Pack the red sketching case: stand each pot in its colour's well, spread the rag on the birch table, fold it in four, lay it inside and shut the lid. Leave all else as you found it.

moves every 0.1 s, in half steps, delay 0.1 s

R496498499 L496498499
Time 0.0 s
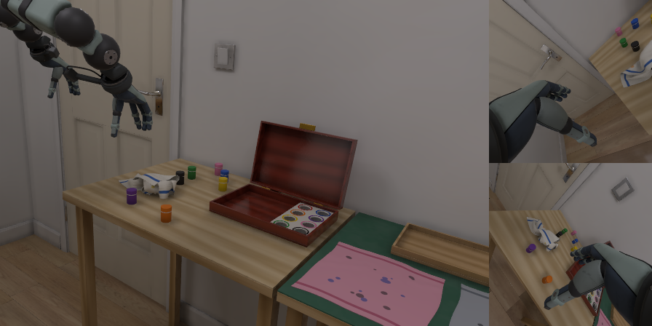C518 R437556473499600500537501593080t513490603i518589604m503590605r489590602e373484454 L371548539500600500464500407081t513510603i518411604m503411605r489410602e299495493

R498500500 L496500497
Re507494505 Le501496504
Re509486508 Le501488508
R496500497e512482510 L498500500e502482513
Re516480513 Le502480514
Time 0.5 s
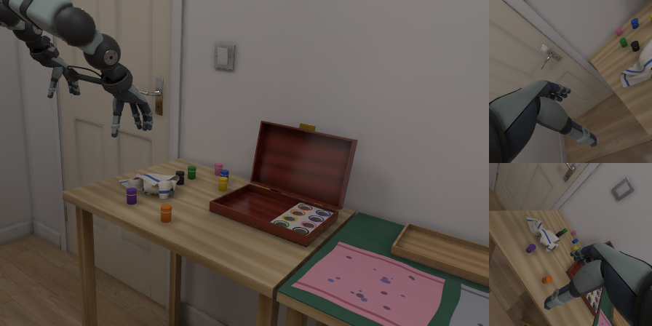C518 R437556473499600500537501593080t513490603i518589604m503590605r489590602e374481455 L371548539500600500464500407081t513510603i518411604m503411605r489410602e299492494

Re518476513 Le502476514
Re518474513 Le502474514
Re518476513 Le504476515
R498498500e518480511 L496498499e504480513
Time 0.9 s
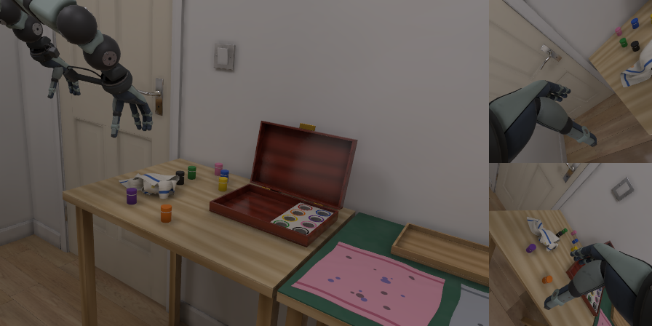C518 R437556473499600500537501593080t513490603i518589604m503590605r489590602e377477457 L371548539500600500464500407081t513510603i518411604m503411605r489410602e299487497

Re515484509 Le502484511
Re511488506 Le503488507
R496496497 L496498497
hold
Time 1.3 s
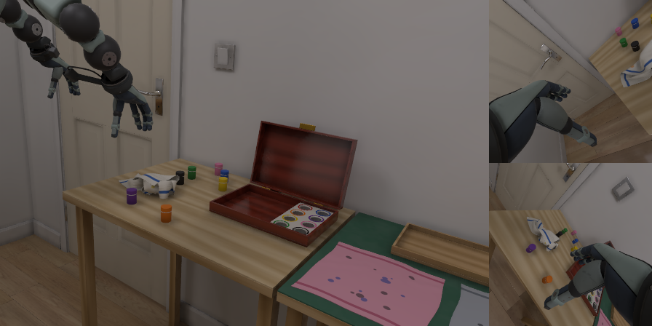C518 R437556473499600500537501593080t513490603i518589604m503590605r489590602e380472458 L371548540500600500464500407081t513510603i518411604m503411605r489410602e299483499

hold
hold
B501499500
B503495499
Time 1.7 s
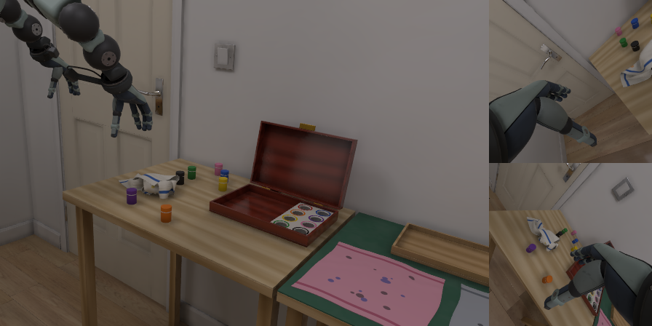C518 R437556473499600500537501593080t513490603i518589604m503590605r489590602e380472458 L371548539500600500464500407081t513510603i518411604m503411605r489410602e299483499

B507487499
B512479498
B517471497
B521464496
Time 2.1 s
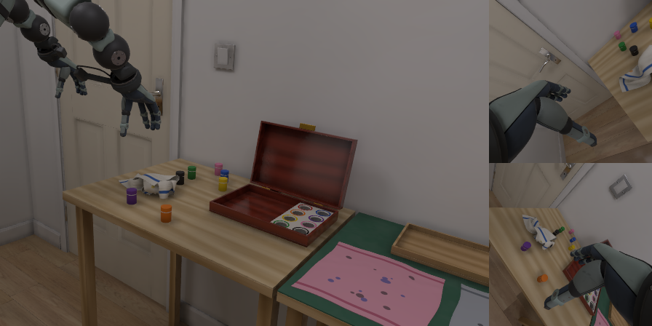C518 R447556474499600500537500593080t513490603i518589604m503590605r489590602e390472459 L381548540500600500463500407081t513510603i518411604m503411605r489410602e309483500

B525459496
B528454495
B530449495
B532445494
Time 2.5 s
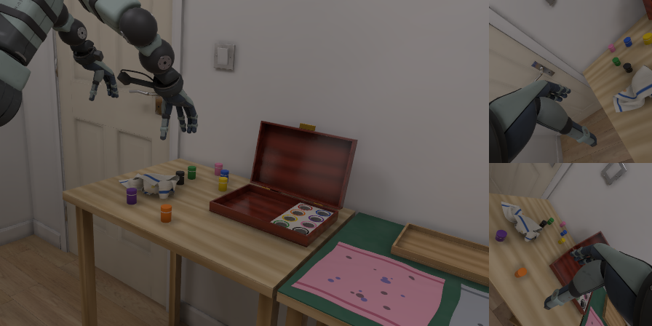C518 R468556476499600500539501592080t513490603i518589604m503590605r489590602e407472461 L403548543500600500462500407081t513510603i518411604m503411605r489410602e327483503

B533443494
B534442494
B534442494
B534443494
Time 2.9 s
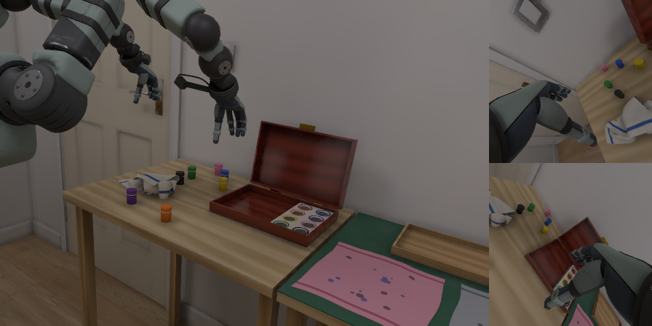C518 R498556477499600500540501592080t513490603i518589604m503590605r489590602e436472464 L435548545500600500460500408081t513510603i518411604m503411605r489410602e357483507

B533445494
B531448495
B528452495
B525458496
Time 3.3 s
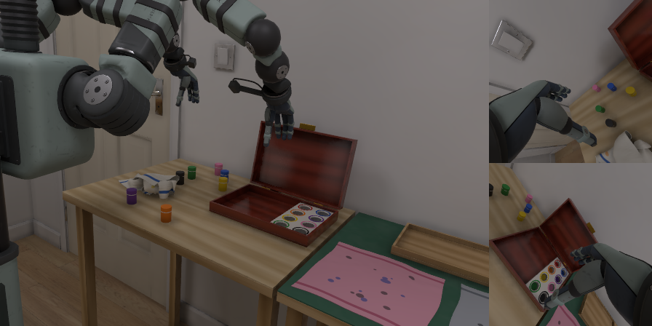C518 R527556478499600500542501591080t513490603i518589604m503590605r489590602e465472466 L464548548500600500459500409081t513510603i518411604m503411605r489410602e386483511

B521464496
B517470497
B513477498
B509485498
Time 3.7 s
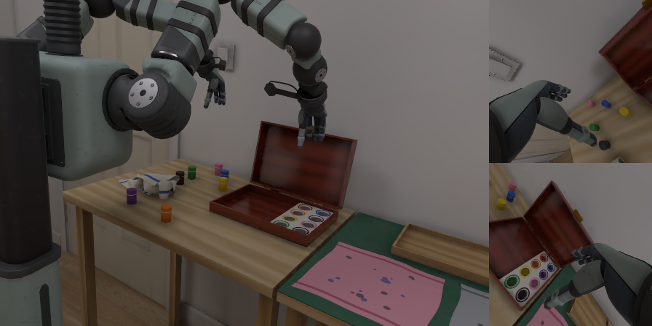C518 R546556478499600500543501590080t513490603i518589604m503590605r489590602e487472467 L484548548500600500458500409081t513510603i518411604m503411605r489410602e409483513

B505493499
hold
hold
R496498499
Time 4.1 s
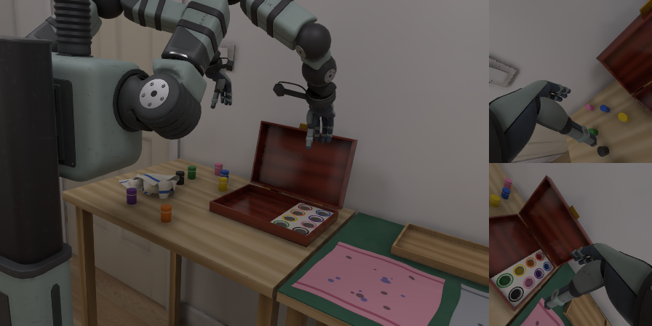C518 R548556478499600500543501590080t513490603i518589604m503590605r489590602e489472467 L486548549500600500458500409081t513510603i518411604m503411605r489410602e411483513

hold
hold
hold
hold
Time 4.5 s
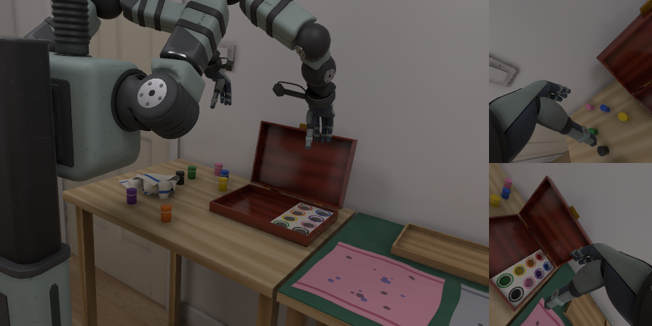C518 R548556478499600500543501590080t513490603i518589604m503590605r489590602e489472467 L487548549500600500458500409081t513510603i518411604m503411605r489410602e412483513

hold
hold
Rr500497501
Ri501500500m501500500r500480499
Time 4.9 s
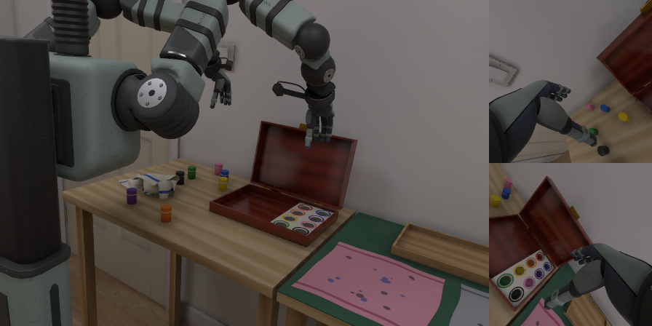C518 R548556478499600500543501590080t513490603i518589604m503590605r489589602e489472467 L486548549500600500458500409081t513510603i518411604m503411605r489410602e411483513

Ri502500500r501451484
Rm502500500r502449462
Rr502467457
hold
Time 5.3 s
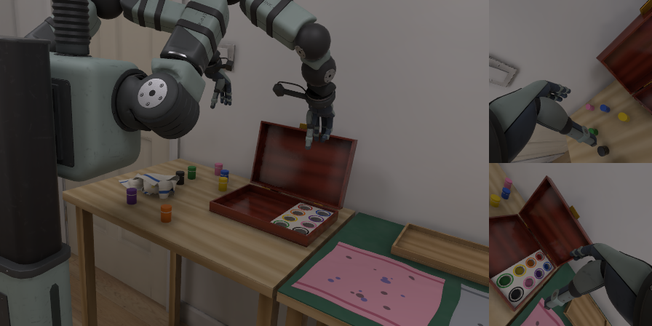C518 R548556478499600500543501590080t513490603i520589604m505590605r491534569e489472467 L486548549500600500458500409081t513510603i518411604m503411605r489410602e412483513

Rr501499487
Rr500501495
R495500503t500502501i500495501m500498500 L492500501t500498501i500502501m500502500r500503500
R485508516500496500500t500506501i500491501m500494500 L478500508t500495501i500506501m500506500r500506500
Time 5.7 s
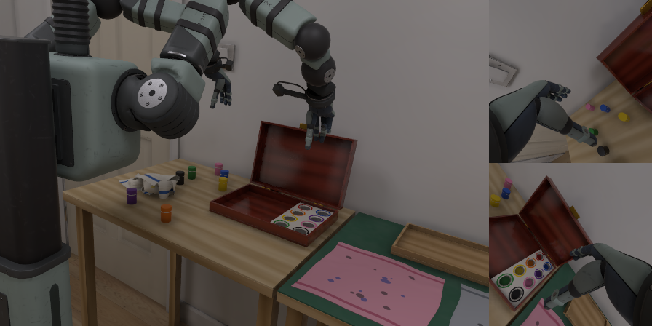C518 R548556478499600500543501590080t513489603i520589604m505590605r492534556e489472467 L486548549500600500458500409081t513510603i518411604m503411605r489410602e412483513

R470516533500490500500t500509501i500489501m500491500 L458502517500502500500t500491501i500509501m500509500r500509500
R454524555500484498500t500510501i500490500m500489500 L434504531500504500500t500490500i500510500m500511500r500510500
R443530571500480498500t500510500i500490500m500489500 L416506540500504500500t500489500i500510500m500511500r500511500
R438534578500480500500t500511500i500489500m500489500 L407506543500504500500t500489500i500510500m500511500r500511500
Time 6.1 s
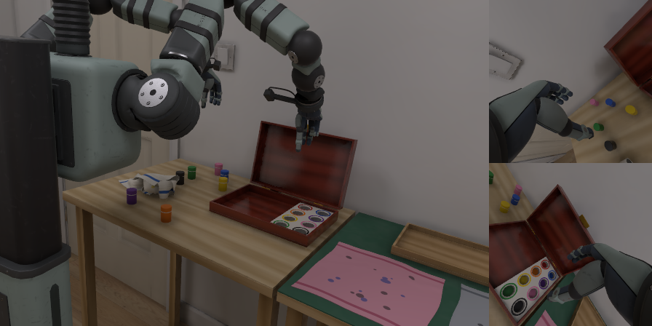C518 R541561488499600500535500594065t513499605i520575605m505579605r491534556e486474472 L476549554500600500456500410066t513500604i518422605m503421605r490421602e403481518

R438538578500480500500t500511500i500496500m500489500 L405506542500506500500t500489500i500510500m500511500r500511500
R440540579500478500500t500505500i500496500m500495500e472520532 L406506540500506500500t500497500i500503500m500504500r500506500
R440538579500478500500t500504500i500497500m500495500e477508514 L406506540500504500500t501486499i500507500m500503500r500505500
R438536578502478500500t500501500i500499500m500499500e485500505 L404504538500504500500t500499500i500502500m500502500r500501500
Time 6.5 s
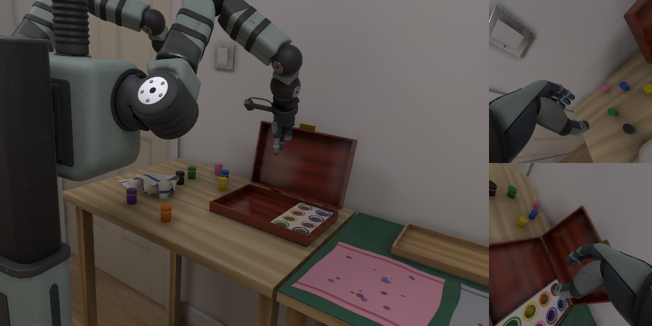C518 R528570506499600499519501598045t513510605i520568606m505568605r491534556e479479480 L455551563500600500452500412046t513490604i518431605m503431605r490432602e384479526

R438536578502478498500t501513498i500494499m500493498r500500498e496500501 L402504536500506500500t500497500i500504500m500505500r500503500
R440536579500478498500t500501500i500499500m500499500r500499500e504502501 L400506535500506500500t500493499i500506499m500503499
R441536581500478498500t499500500e513508504 L401506531500504500500t499501500i500501500m500501500r500501500
R441536581502478500500r500500501e511520520 L402504528500504500500t500501500m500501500r500501500
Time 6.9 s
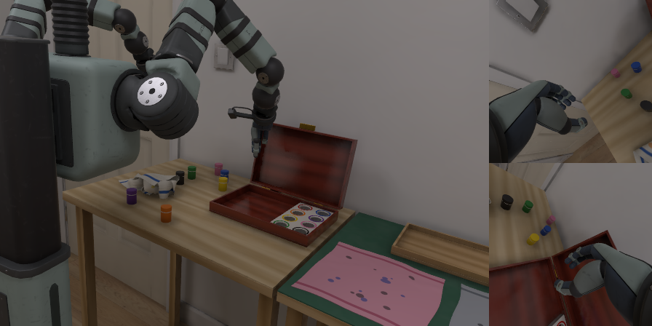C518 R513579526500600499500501600038t513514604i520565605m505565605r491533555e478479481 L431553572501600500449500414033t513482604i518438605m504435605r490435602e357483529

R443536583502478500500t500499500e511528528 L400502525500506500500t500503500i500498500
R446536586500480500500e511536532 L399502521500506502500e406540492
R450534587500480500500 L400502517500504502500
R452534587502478500500 L398502515500504500500
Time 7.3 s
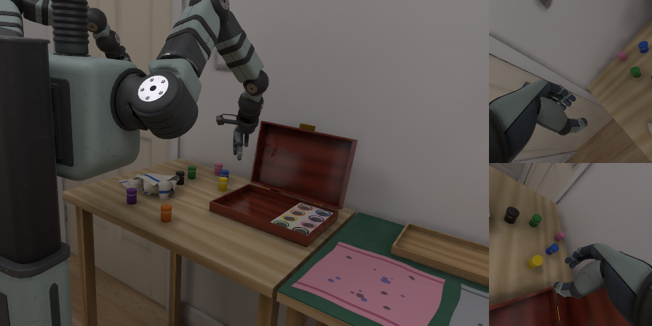C518 R501587546500600499484501599039t513513604i520565606m505566605r491534556e480487488 L408554577500600500445500416036t513485604i518436605m504436605r490436602e335491527

R457536586502478500500e518556536 L399500511500504500500
R462540581502480500500e522562534 L399500507500504502500e423566476
R470542566502484500500e515566533 L402500501502506502500e430584482
R481542537 L405500500e441584479
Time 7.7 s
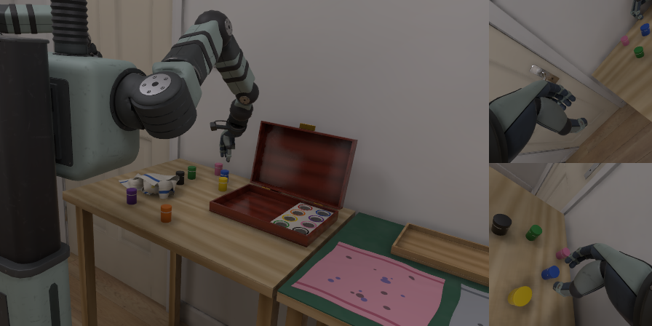C518 R493595562500600500470500596039t513513604i520565606m505566605r491534556e482496494 L388554579500600500443500418036t513485604i518436605m504436605r490436602e321501522

R492532513 L413498497500504500500e457572480
R498516500 L436496493e474548485
R503504496 L463496493e487526492
R505500497500498500500 L485498495
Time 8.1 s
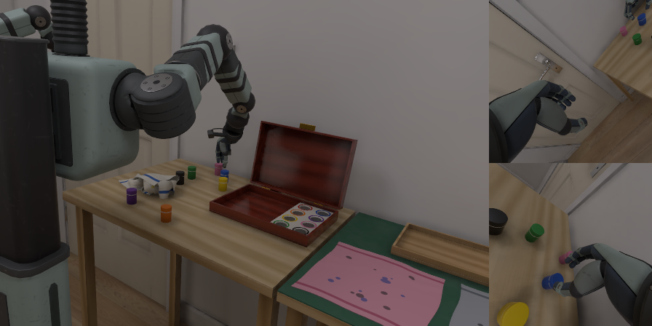C518 R491601566500600500468500595039t513513604i520565606m505566605r491534556e483504498 L372554579501600500440501420036t513485604i518436605m504436605r490436602e310518517

hold
L502498498
hold
hold
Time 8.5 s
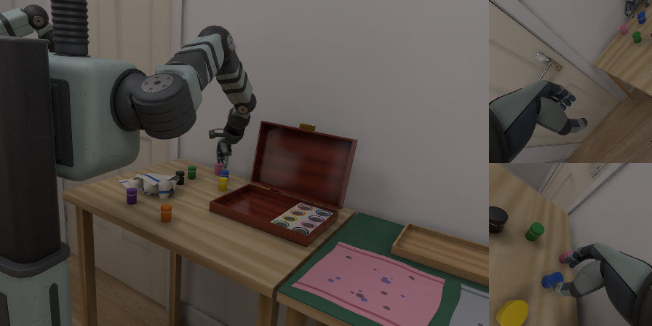C518 R491601566500600500468500595039t513513604i520565606m505566605r491534556e483504498 L370555579501600500440500420036t513485604i518436605m504436605r490436602e309519517

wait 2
R501498496 L503496494
R501498494
L501496496
hold
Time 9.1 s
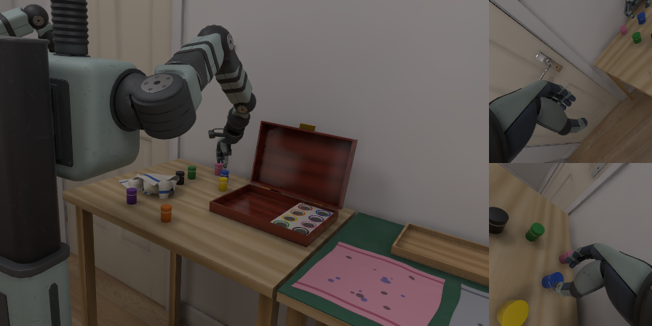C518 R491601565500600500468500595039t513513604i520565606m505566605r491534556e483504497 L371554578501600500440500420036t513485604i518436605m504436605r490436602e309519517

R500498498
hold
R503504496
R507514497
R509520497
